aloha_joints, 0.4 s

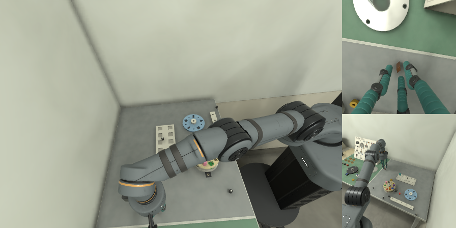R joints -11 -8 67 33 -29 95 28, 703 199 52, 1 0 -100, 60 80 1, 31. Torso joints 748. Base. Camera 597 338 711, 3 -67 -74, -100 5 -9
[-0.199, -0.136, 1.175, 0.570, -0.506, 1.660, 0.484, 0.24, 0.748, 0.000, 0.000, 0.000]

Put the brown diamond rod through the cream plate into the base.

[-0.175, -0.168, 1.185, 0.635, -0.466, 1.562, 0.550, 0.24, 0.748, 0.000, 0.000, 0.000]
